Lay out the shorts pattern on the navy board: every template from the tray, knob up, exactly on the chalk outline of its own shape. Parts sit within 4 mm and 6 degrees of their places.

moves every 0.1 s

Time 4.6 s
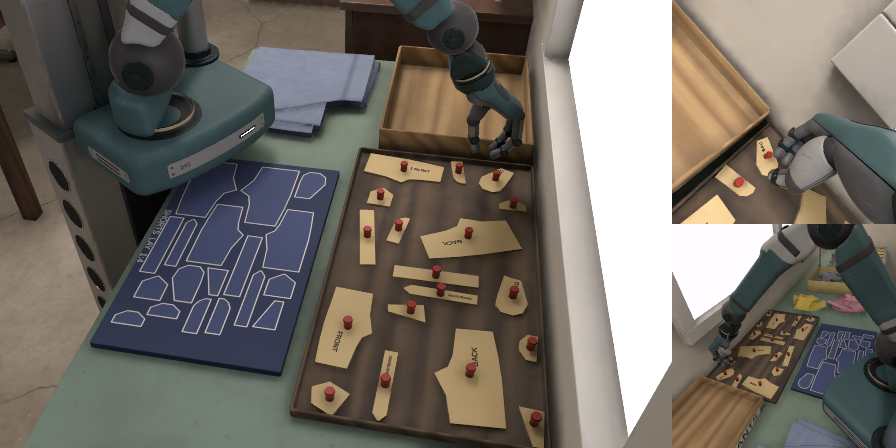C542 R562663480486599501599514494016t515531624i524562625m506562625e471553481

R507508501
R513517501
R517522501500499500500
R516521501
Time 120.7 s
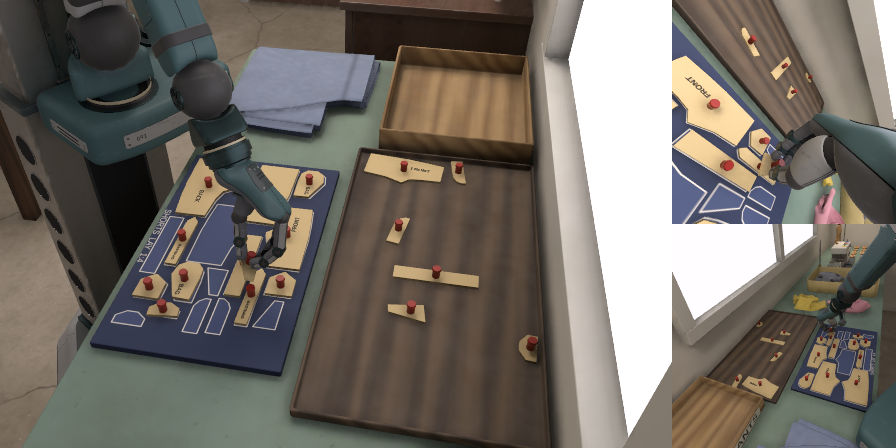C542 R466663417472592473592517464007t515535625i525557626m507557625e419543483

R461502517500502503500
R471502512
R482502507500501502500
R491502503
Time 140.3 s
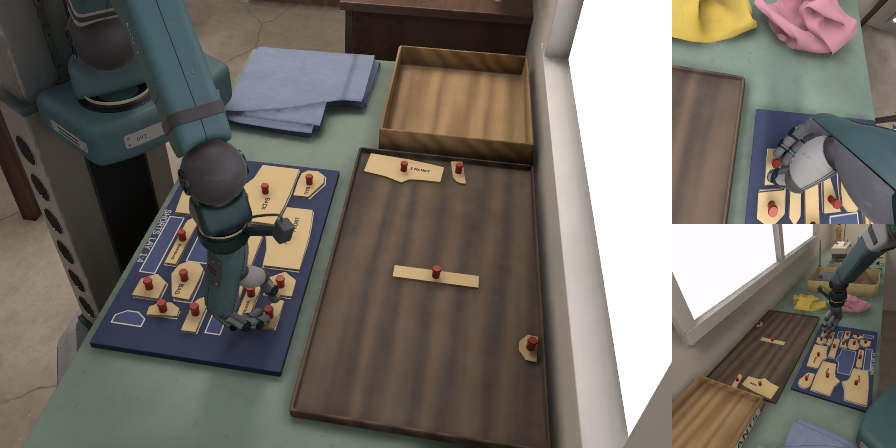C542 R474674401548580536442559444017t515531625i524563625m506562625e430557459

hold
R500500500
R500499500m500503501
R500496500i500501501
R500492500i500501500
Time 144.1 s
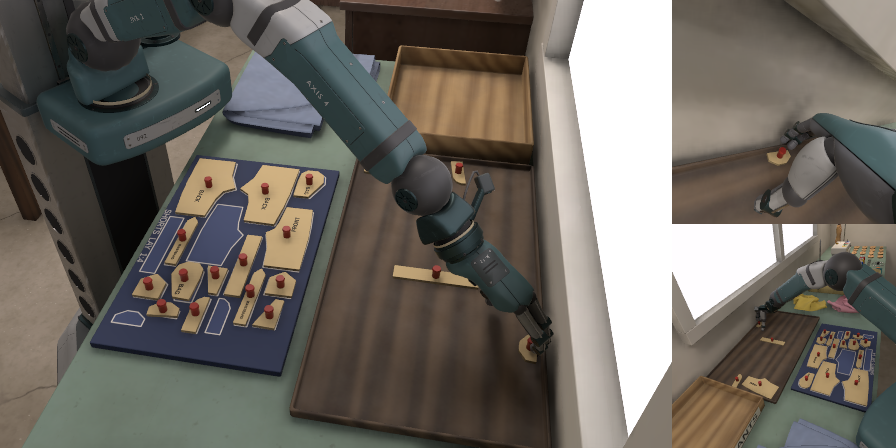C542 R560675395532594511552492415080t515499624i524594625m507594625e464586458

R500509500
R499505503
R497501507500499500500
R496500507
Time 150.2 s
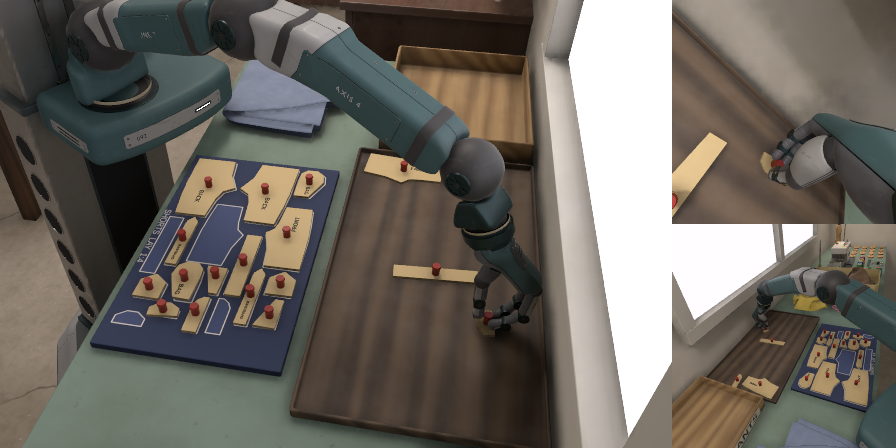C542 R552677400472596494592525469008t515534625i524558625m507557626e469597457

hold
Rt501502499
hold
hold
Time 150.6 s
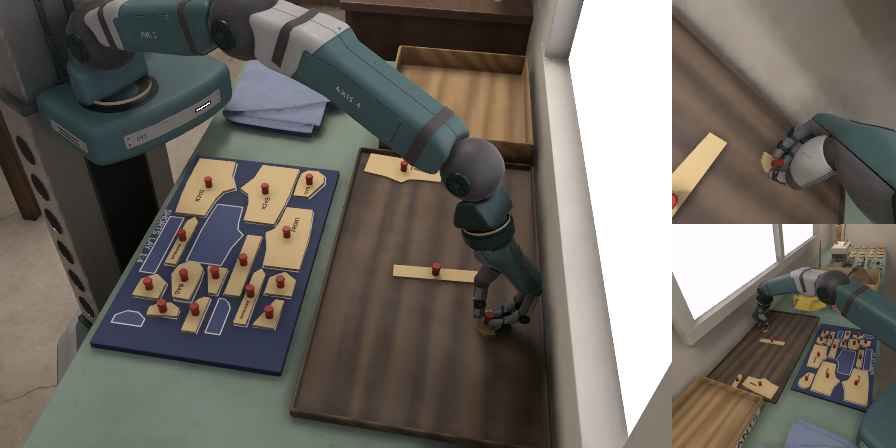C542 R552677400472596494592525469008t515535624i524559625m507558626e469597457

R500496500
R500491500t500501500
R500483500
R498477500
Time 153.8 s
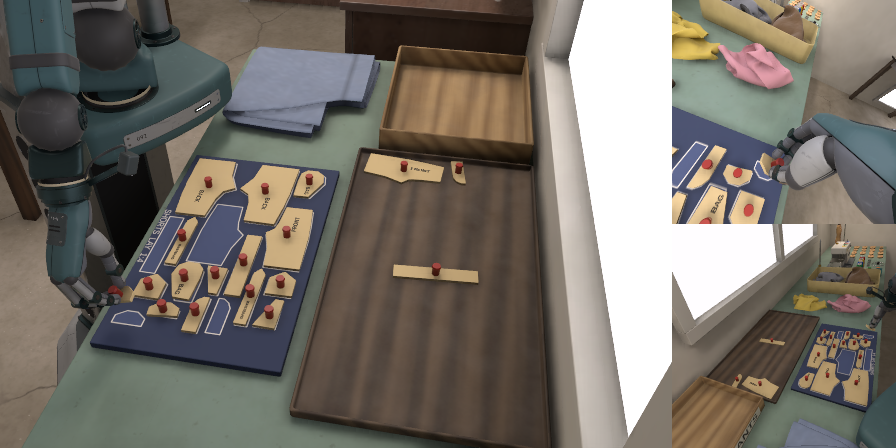C542 R424665400533593516465528411007t515536624i524559625m507558625e406543478

hold
hold
R498511502494502499500
R496520503489503498500
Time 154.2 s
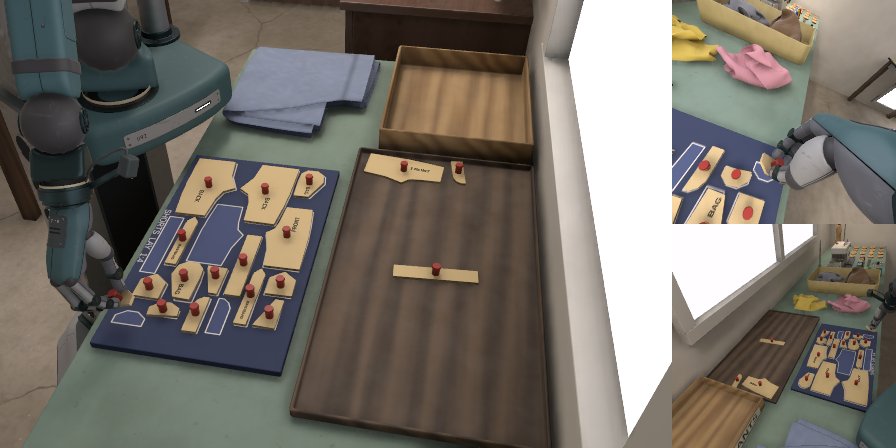C542 R423668400534593511464524410007t515536624i524559625m507558625e406544477

R497520503492502498500
R499514501
R499509500499500500500
R499505500
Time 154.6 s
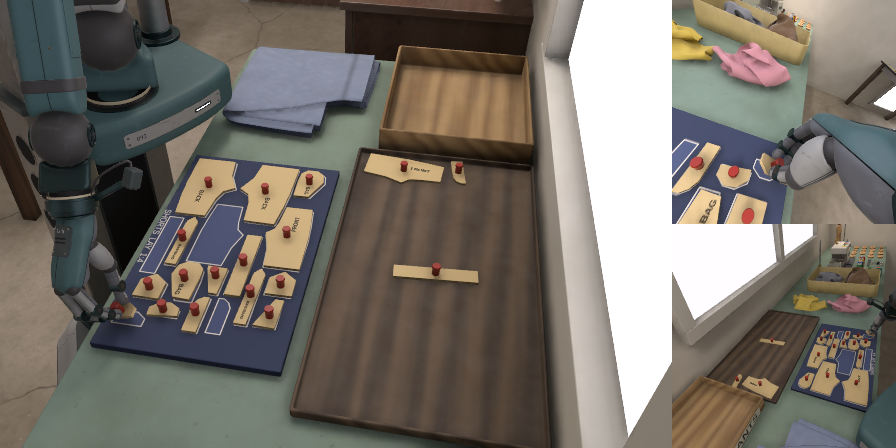C542 R422673400535594505463519409007t515536624i524559625m507558625e406545473

hold
R501501500
R503502500500499500500t500499500i500501501m500501500
R506503500t500496500i500503501m500504500
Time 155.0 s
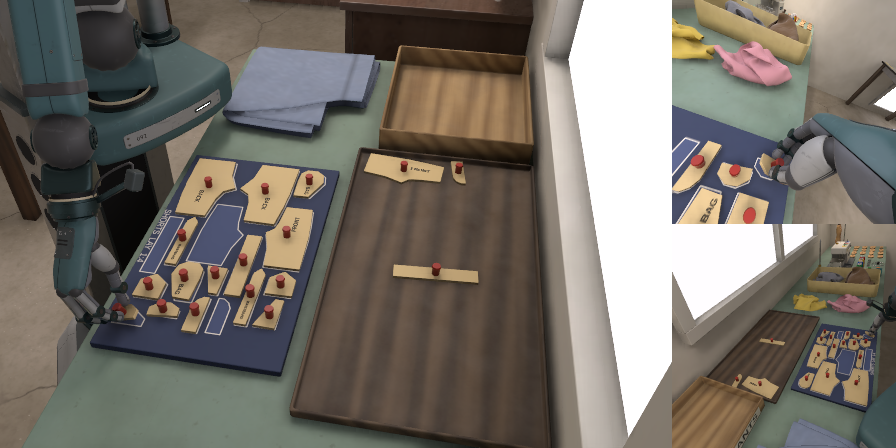C542 R423674400535594506463519409008t515535624i524560625m507558625e407546472

R507503499500498500500t500494500i500504500m500506500
R506502499i500504500
hold
Ri500501500
hold
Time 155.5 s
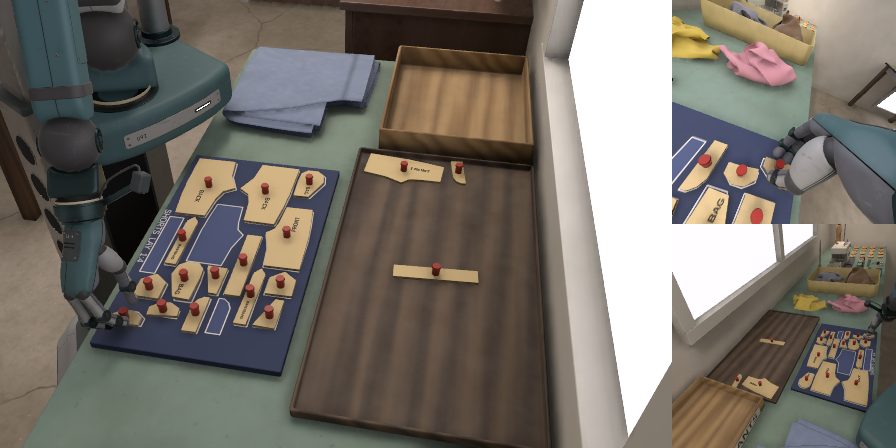C542 R425675400535593506465519408018t515530624i524564625m507563625e407546471

hold
R500496500m500501500
R500491500
R500485500
R501483500500499501500t500501500i500499500m500499500
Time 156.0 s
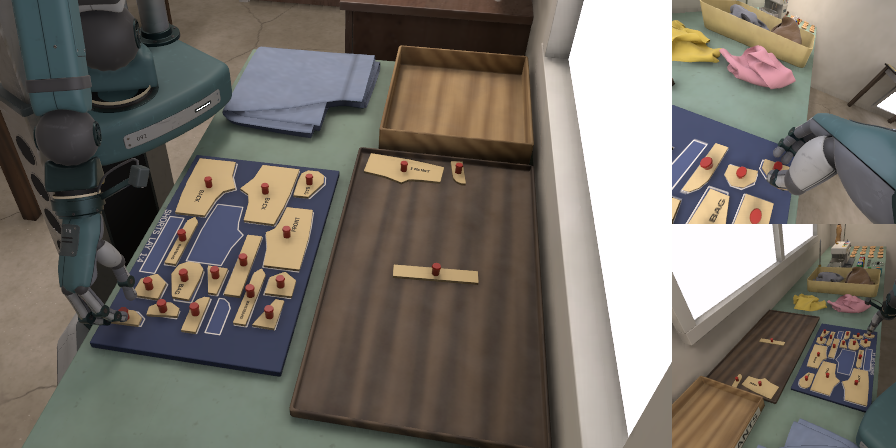C542 R425671400535593506465519408019t515530624i524564625m507564625e407545474

R504488500501493503500t500505499i499497499m500497499
R508495501502487506500t500501500i499500500m499500500
R514498501503479510500t500504499i500498499m500498499
R518498502503472512500t500499500i500500501m500500501
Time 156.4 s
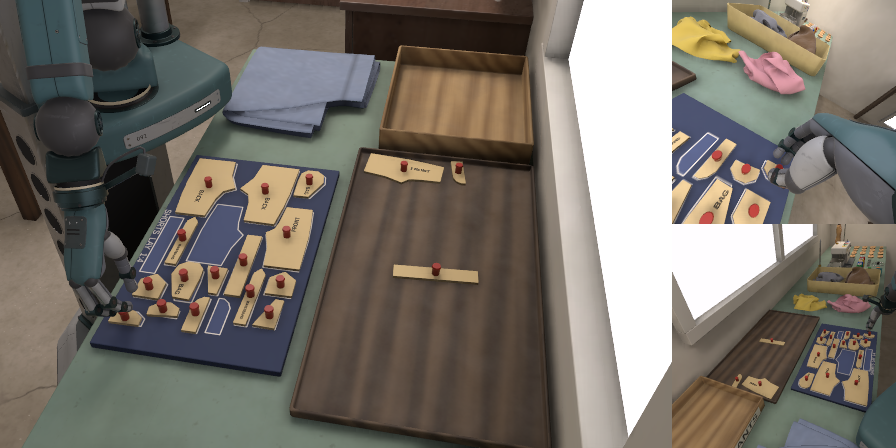C542 R428668401525596514480519404015t515532624i523562625m506563625e408544476

R519498503503470513500
R518499503503471512500
R515499502502476510500
R512499502501482507500
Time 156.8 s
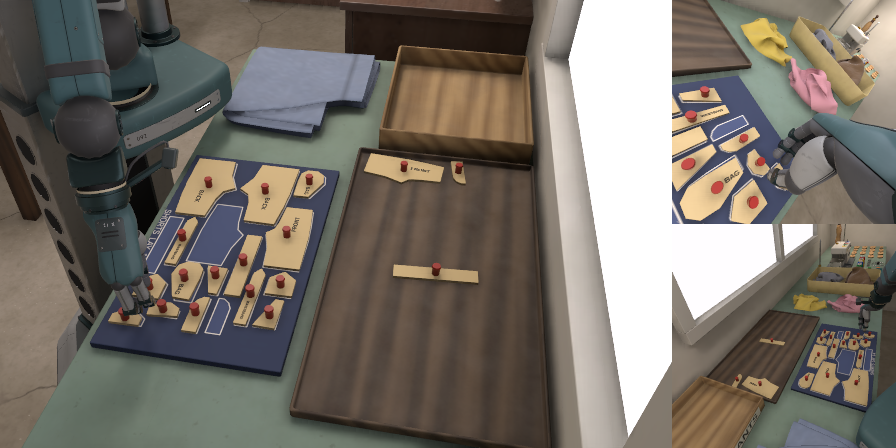C542 R433668402500597523517523404015t515532624i523562626m506562626e410545475

R508499502501489504500
R505500501501495502500
R502500500500498501500
hold
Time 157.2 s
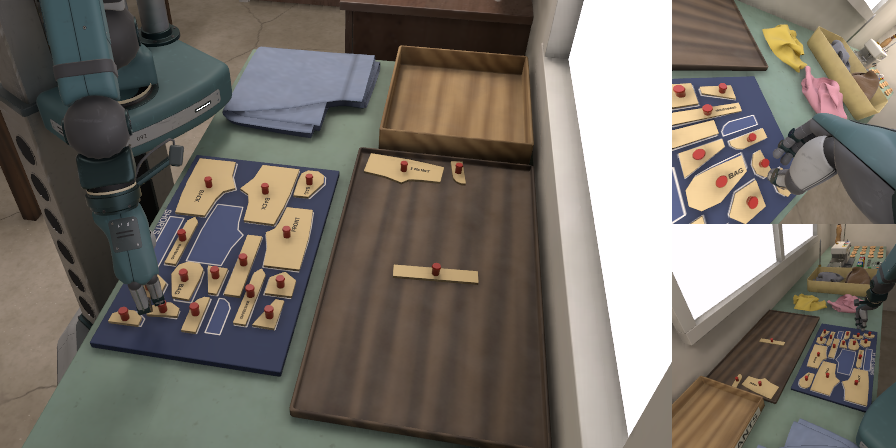C542 R435667402493597523527524407015t515532624i523562626m506562626e411545474

hold
hold
R505506502500499500500
R508512503
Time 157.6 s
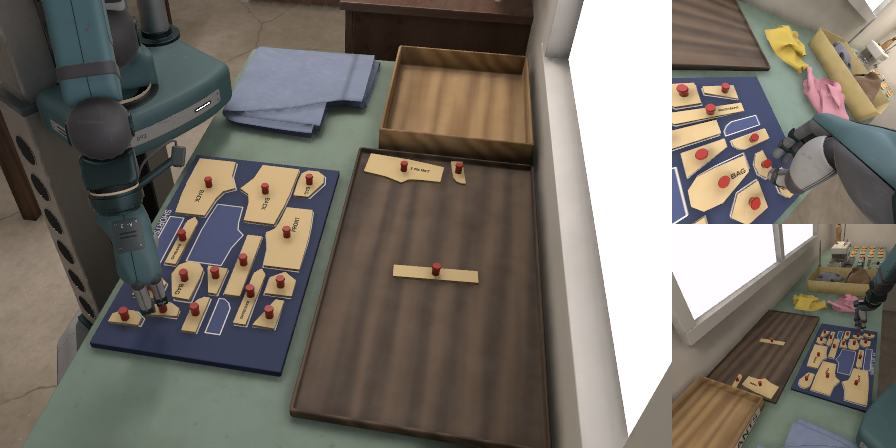C542 R437669403493597523528524407015t515532624i523562626m506562626e412545474

R506516502500499500500
R502515501
R501512500
R501508500
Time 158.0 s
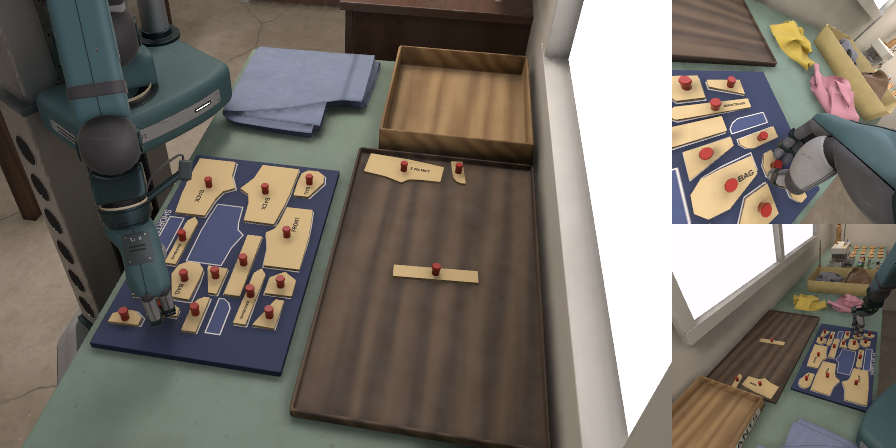C542 R438675403493597523528524407015t515532624i523562626m506562626e413547469

R500504500
hold
Rt500503501i501494500m500494500
R500501500
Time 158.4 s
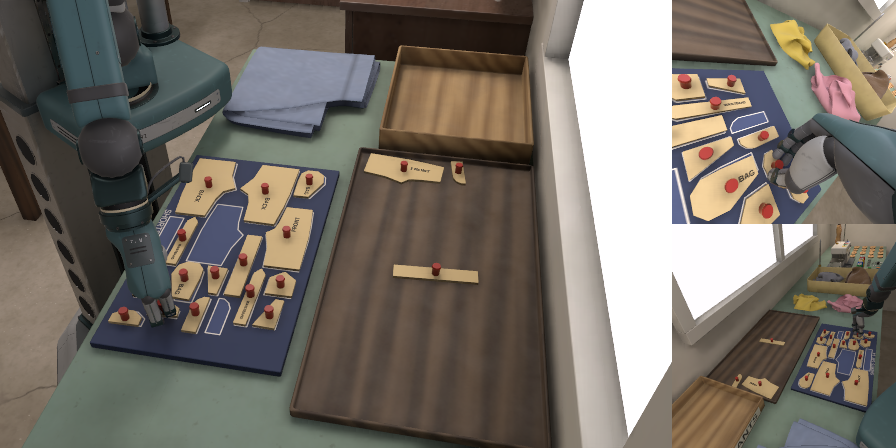C542 R438675403493597523528524407011t515533625i524559626m507560626e414548469

Rt500504500i500493499m500494499
R500501500t500504499i500493499m500494499
Rt500503499i500499499m500499499
Rm500499499
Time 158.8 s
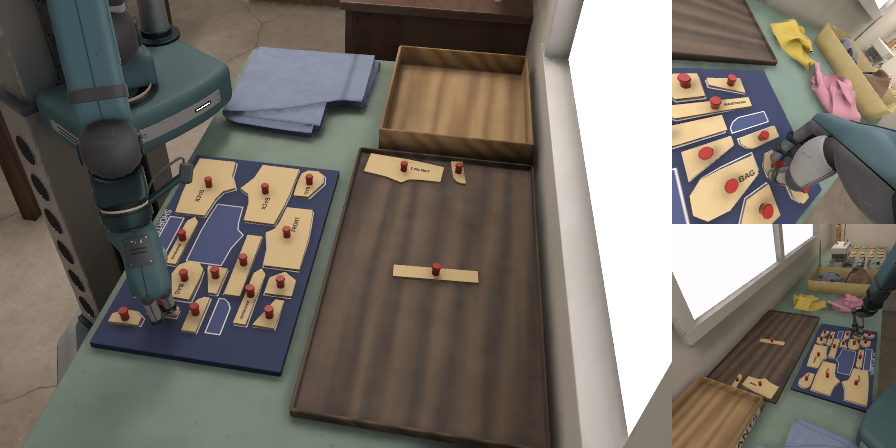C542 R438676403493597523528524407007t515534625i525554625m507557626e414548468

Ri499501500
hold
hold
R500496500
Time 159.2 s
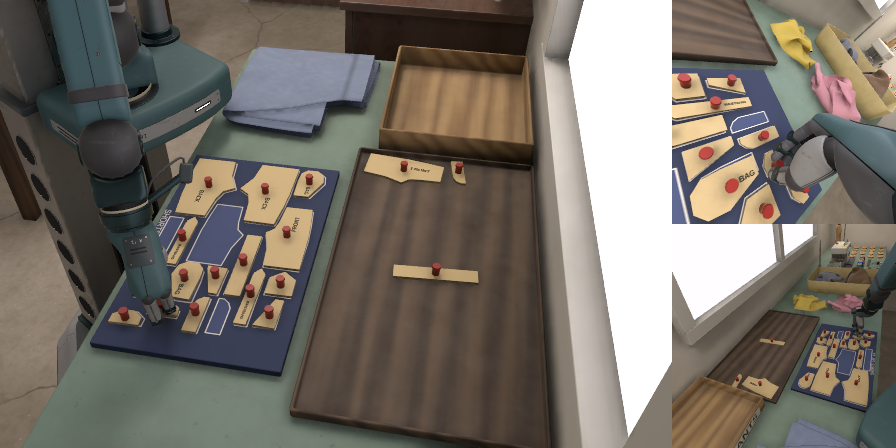C542 R438675403493597523528524407007t515534625i524555626m507557625e414548468

R500491500
R500483500
R500478500499501499500
R499482501495505496500
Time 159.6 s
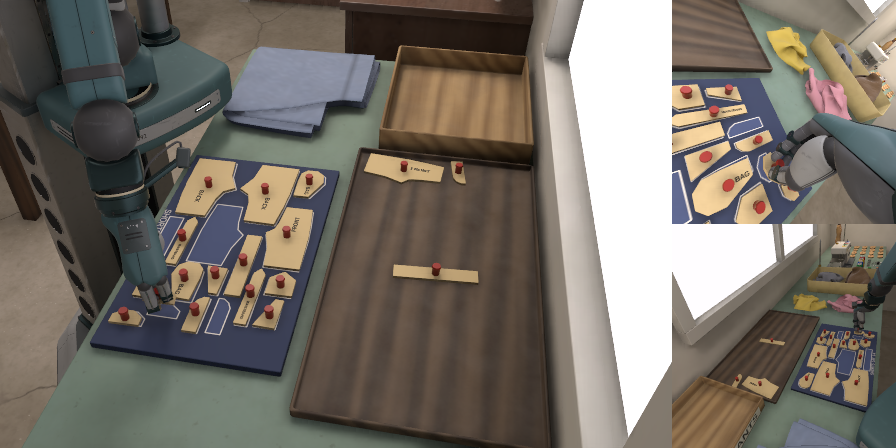C542 R438668403494597522527522406006t515535624i524556626m507557625e412545473

R497490503491508494500
R497496503492507494500
R498499501495504496500
hold
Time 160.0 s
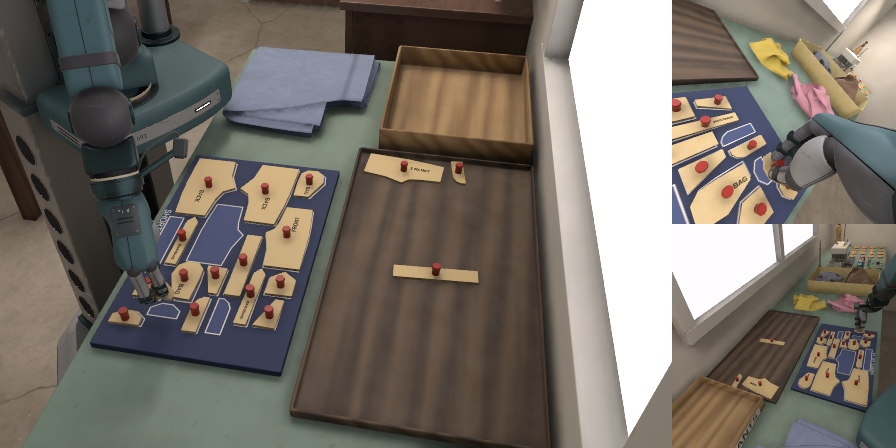C542 R437667404503599512520511403006t515535624i524556626m507557625e410543479

hold
R500500500500500500500
hold
R500501500499500500500
R499505501496500499500
R499510502493501497500
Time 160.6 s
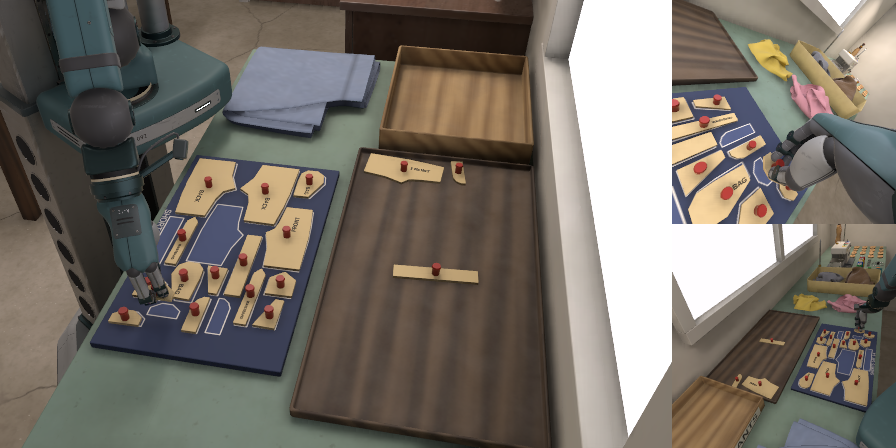C542 R437667404504599510520509402006t515535624i524556626m507557625e410543478

R500513502491501496500
R500513501491501497500
R500513501494501498500
R500512501
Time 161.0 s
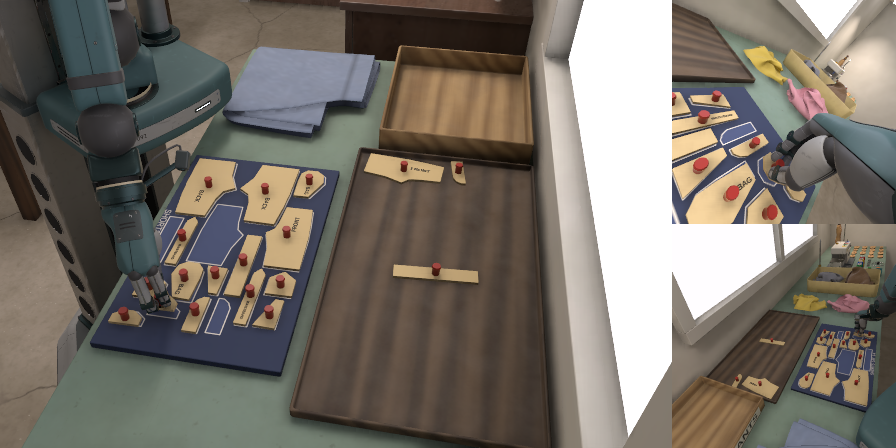C542 R437673404508600498519497402006t515535624i524556626m507557625e412545474

R500508500
R500505500t500501500
R501502500500500500500m500499500
Rt500499500i500501500m500501500
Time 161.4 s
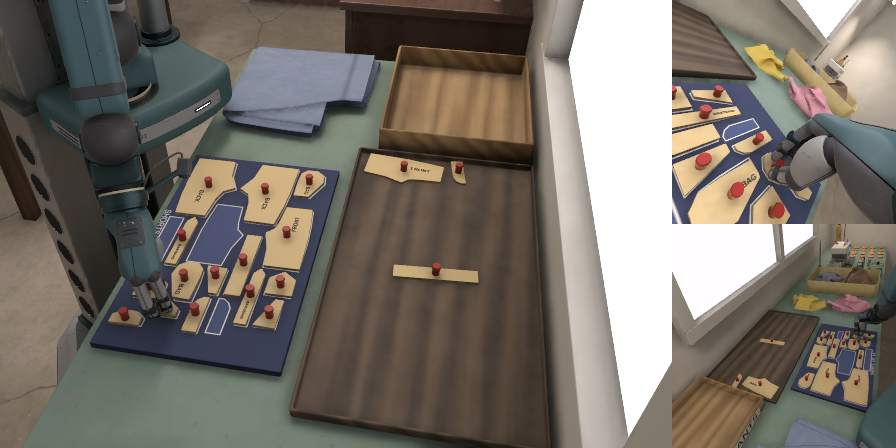C542 R437675404508600498519496402006t515535625i524556626m507557625e412546471

Rt500497500i500504500m500504500
Rt500494500i500506500m500506500
Ri500508500m500506500
Rt500498500i500505500
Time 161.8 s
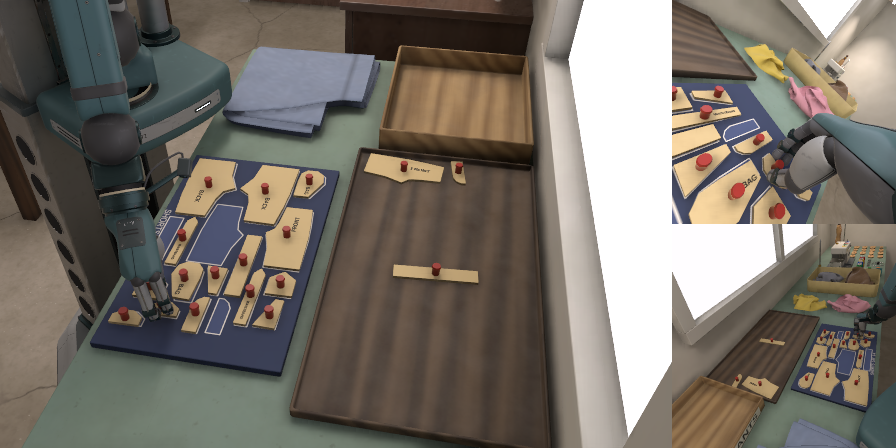C542 R437675404508600498519496402017t515530625i524561626m507562625e412546471

hold
hold
R500496500
R500492500
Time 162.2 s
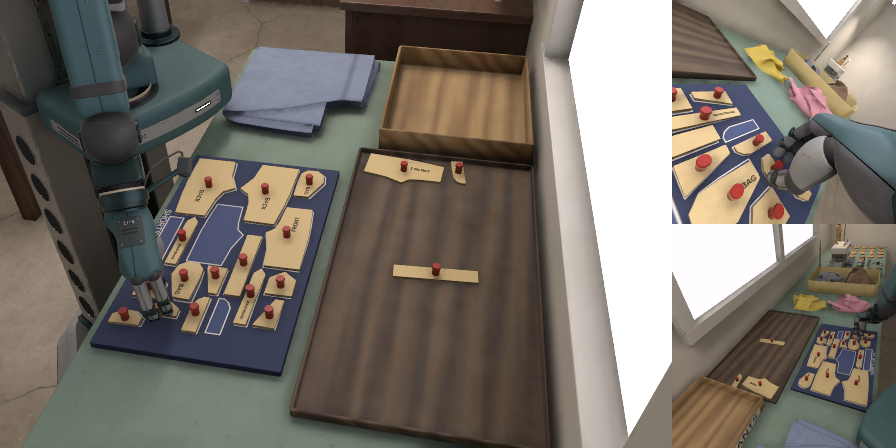C542 R437674404508600498519496402019t515530625i524564626m507564625e412546472

R500486500
R501482501501499501500t500503500i500498500m500499500
R502486506504497503500t500502500
R504493512509495505500t500501500i500499500
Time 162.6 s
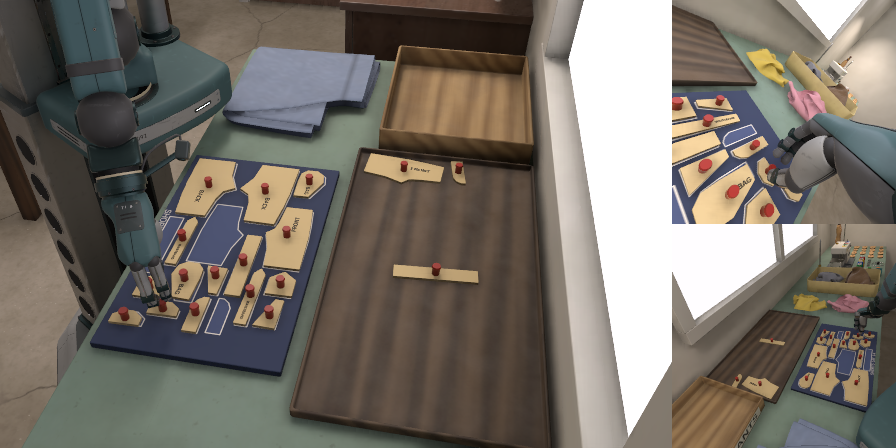C542 R438669406506600502521501402016t515532625i524562626m507563625e411543479

R507497518515492508500m500499500
R509497523519490510500
R508497521517491509500
R506498516513493506500
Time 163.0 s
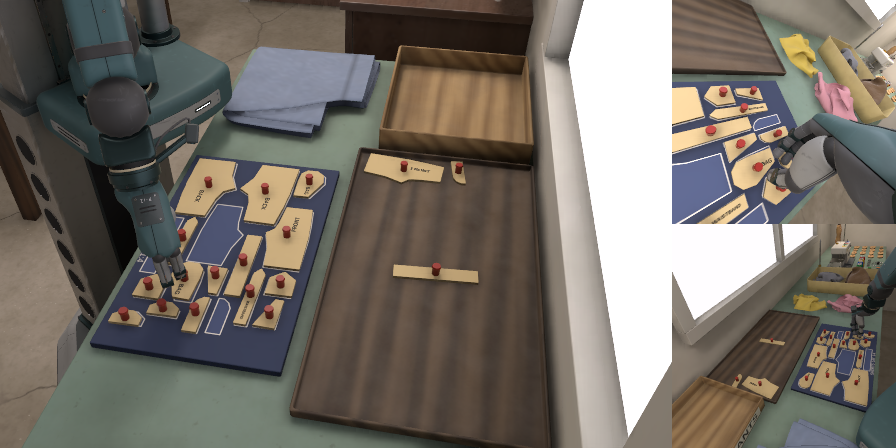C542 R440667415492596525532527409016t515531625i524562626m507562625e411543481

R504499510508496504500
R503499505504498502500
R502500502
hold
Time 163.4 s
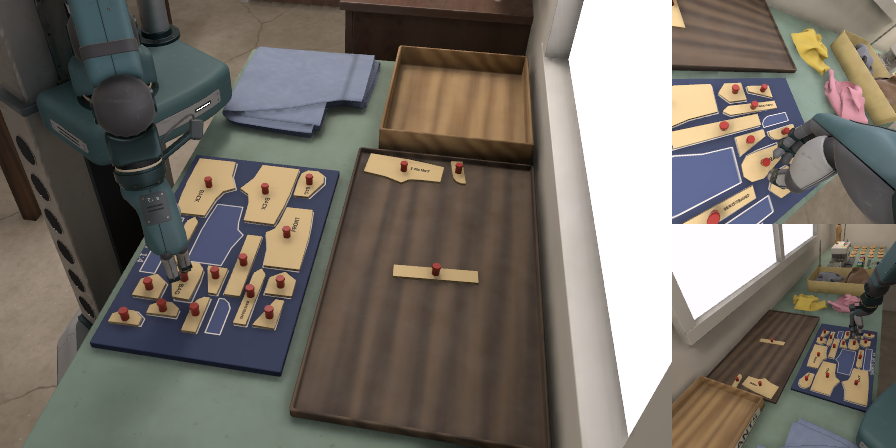C542 R441667417489595530534532412016t515531625i524562626m507562625e412543481

hold
hold
R503506502500498500500
R506512503500497500500
R506515502
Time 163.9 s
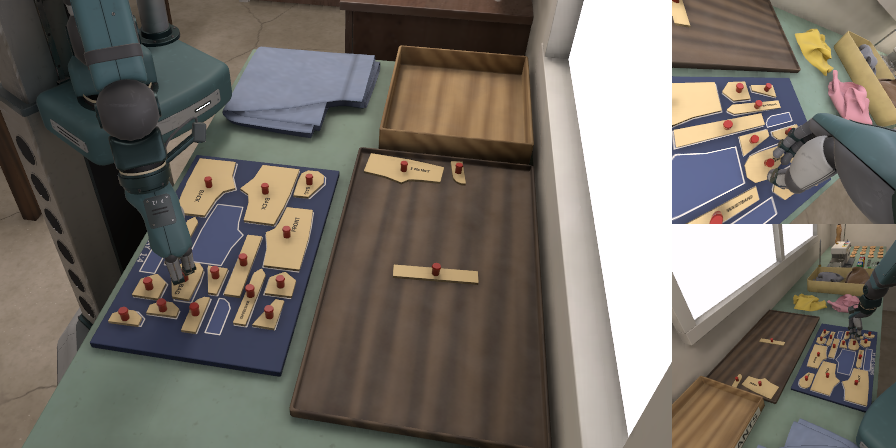C542 R442670418488595530536532412016t515531625i524562626m507562625e413543479

R503515501
R501512500500500500500
R500509500t500505500i500494500m500495500
R500505500
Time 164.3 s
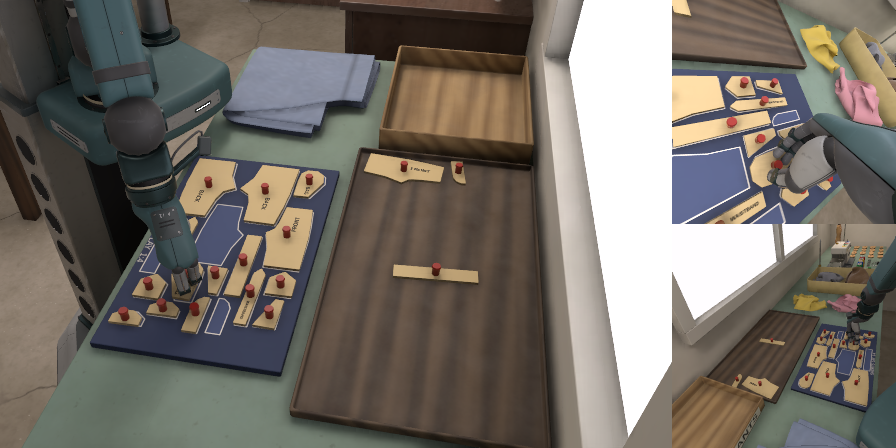C542 R443675418488595530536533413014t515532625i524561626m507561625e415545475

Rt500505500i500493500m500495500
Rt500500499i500494500m500495500
R500501500t500503499i500498499m500499499
Ri500500499
